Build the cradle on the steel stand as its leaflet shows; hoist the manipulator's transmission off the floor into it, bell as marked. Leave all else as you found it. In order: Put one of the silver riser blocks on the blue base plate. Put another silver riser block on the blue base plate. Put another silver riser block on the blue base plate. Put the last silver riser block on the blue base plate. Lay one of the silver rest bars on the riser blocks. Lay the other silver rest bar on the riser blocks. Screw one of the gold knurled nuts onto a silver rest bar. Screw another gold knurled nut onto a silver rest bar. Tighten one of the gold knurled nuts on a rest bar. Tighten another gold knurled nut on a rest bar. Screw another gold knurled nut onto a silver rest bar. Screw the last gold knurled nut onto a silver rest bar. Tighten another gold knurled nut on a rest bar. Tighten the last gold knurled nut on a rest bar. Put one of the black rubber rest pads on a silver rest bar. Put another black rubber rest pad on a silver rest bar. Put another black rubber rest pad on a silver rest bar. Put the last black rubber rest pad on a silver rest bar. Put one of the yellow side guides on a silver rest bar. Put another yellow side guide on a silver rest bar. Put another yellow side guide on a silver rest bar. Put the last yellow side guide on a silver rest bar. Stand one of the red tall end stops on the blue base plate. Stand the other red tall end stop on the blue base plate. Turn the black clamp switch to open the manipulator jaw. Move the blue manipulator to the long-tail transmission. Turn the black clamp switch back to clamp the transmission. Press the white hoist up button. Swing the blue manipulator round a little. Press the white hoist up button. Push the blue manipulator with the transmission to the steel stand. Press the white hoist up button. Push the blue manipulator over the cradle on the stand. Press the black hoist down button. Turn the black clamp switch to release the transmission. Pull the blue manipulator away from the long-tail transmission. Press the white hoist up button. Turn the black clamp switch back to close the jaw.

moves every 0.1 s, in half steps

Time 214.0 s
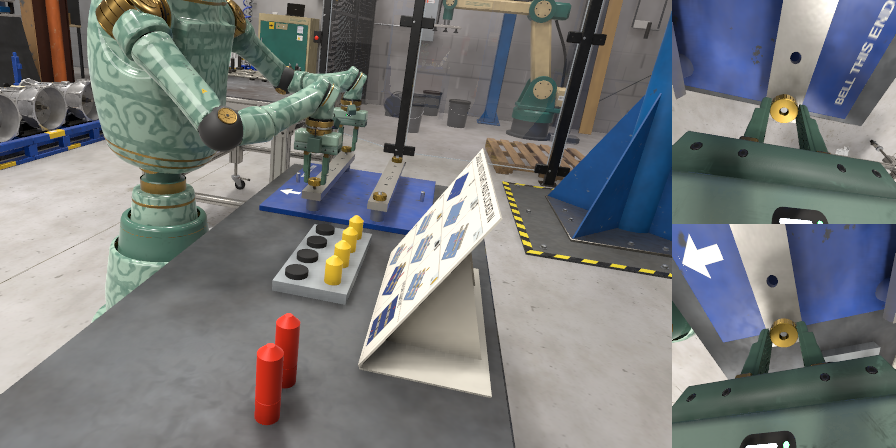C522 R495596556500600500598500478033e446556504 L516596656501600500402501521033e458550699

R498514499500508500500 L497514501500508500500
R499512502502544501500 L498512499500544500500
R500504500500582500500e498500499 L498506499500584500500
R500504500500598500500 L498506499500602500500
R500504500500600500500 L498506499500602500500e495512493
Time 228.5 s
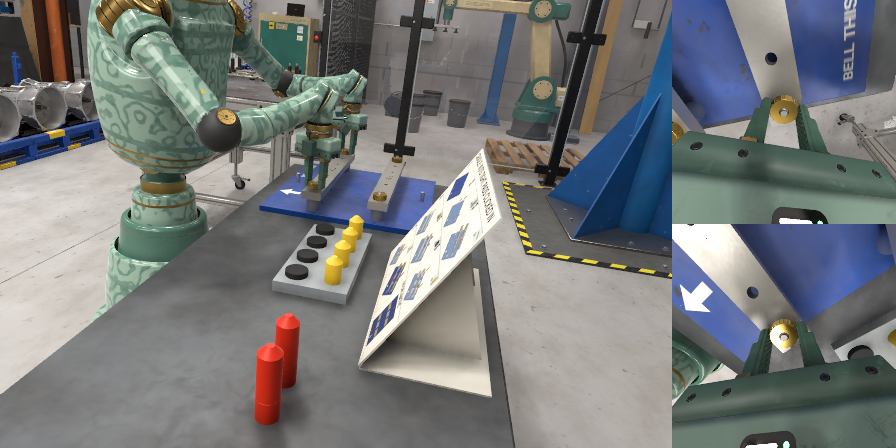C522 R495598556501600501574500433033e445556504 L516598656500600500429500570033e457553697

R498498499500608500500 L500498500500608500500
R498498499500608500500 L498498499500610500500e496510494
R498498499500608500500 L498498499498608499500
R498498499500610500500e505494496 L498498499498608499500
R498498499500608500500 L498498499500608500500
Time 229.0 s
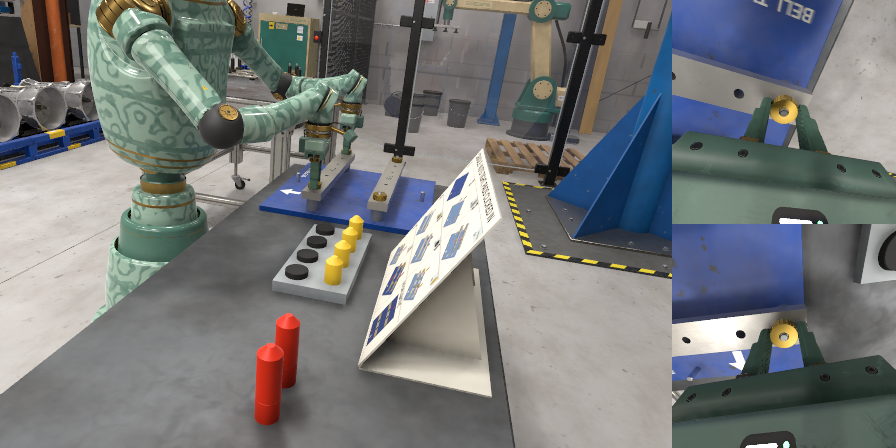C522 R495598556501600500478500402033e447554503 L516598657500600500525500597033e456555696

R498498499500608500500 L498498499500608500500e496512491
R498498499500608500500 L498498499498608499500
R498498499500584500500 L498498499498584499500
R498498499500540500500e500500500 L498498499500540500500
hold
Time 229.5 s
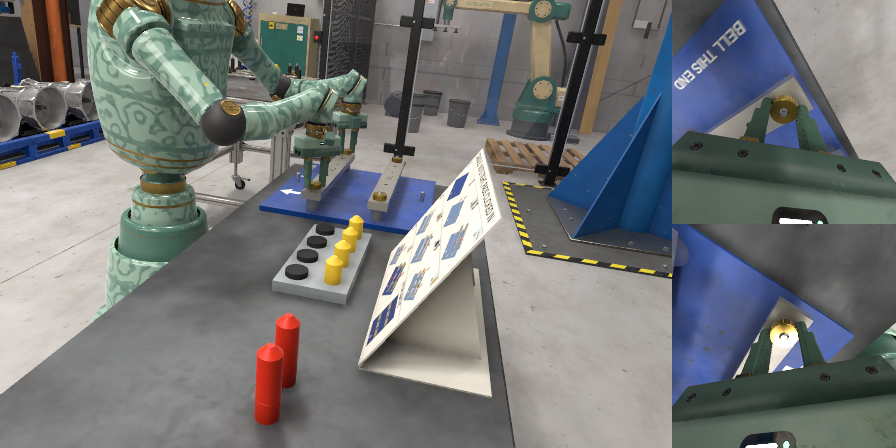C522 R495598556501600500415500447033e448552502 L516598657500600500587500550033e455557694

hold
R498498499500500500512 L498498499500500500512
hold
hold
hold
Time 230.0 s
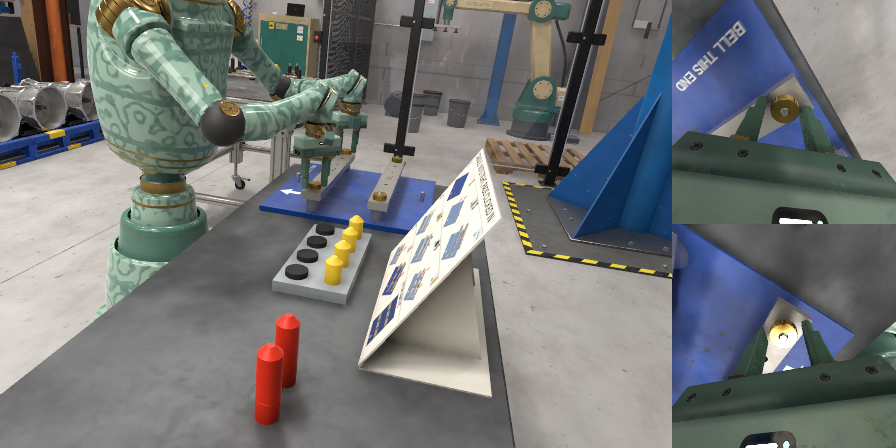C522 R495598555501600500415500448045e447552502 L516598656500600500587500549045e455557694

R500498500500492500500 L500498500500492500500
R500498500500456500500 L500498500500454500500e500500500
R499498502500418500500 L499498502500412500500
R499500502500404500500 L499500502500396500500
R500500500500402500500e495510506 L500500500500394500500e502492505
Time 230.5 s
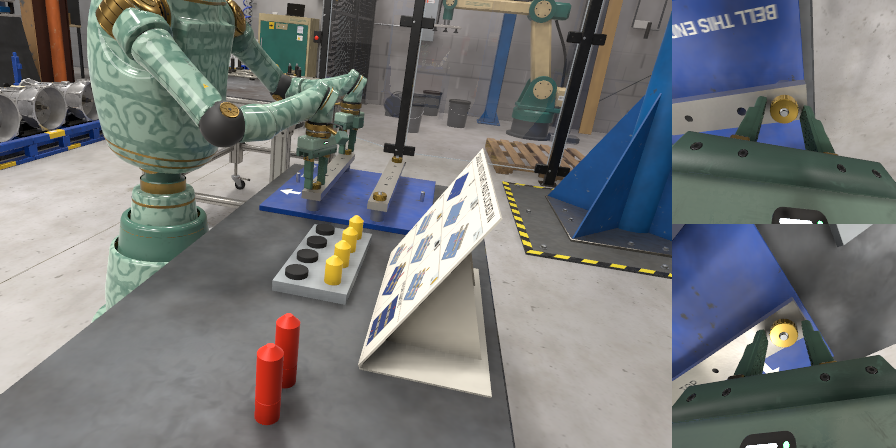C522 R495598556501600500453500412045e447553502 L516598657500600500547500588045e456555695

R498500499500400500500 L498498499500392500500
R498498499500398500500 L498498499500392500500
R500498500500398500500e496510507 L500498500500390500500e502494505
R500500500498400499500 L500500500500390500500
R498500499498402499500 L498500499500394500500
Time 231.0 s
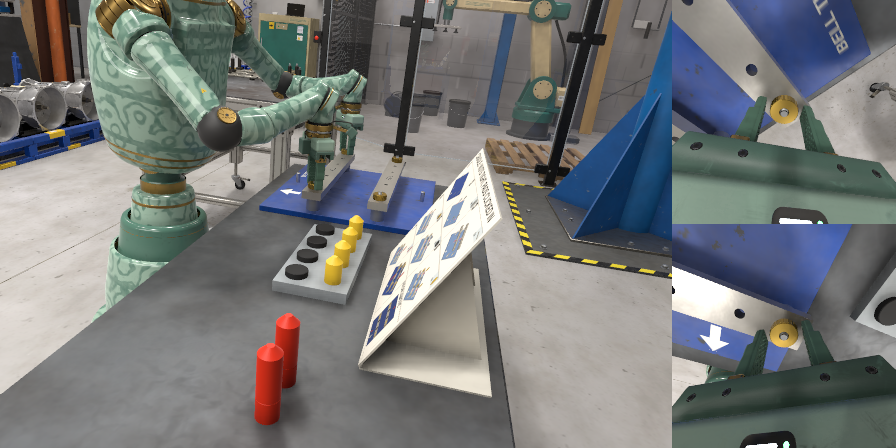C522 R495598556501600500546500411045e446556504 L516598656500600500447500585045e457553697

R497498501500400500500e496506507 L500498500500394500500e502492505
R499498502500398500500 L499498502500392500500
R500500500500400500500 L499498502500392500500
R500500500500400500500e496508507 L498498499500390500500e503494504
R500500500498400499500 L498498499500390500500
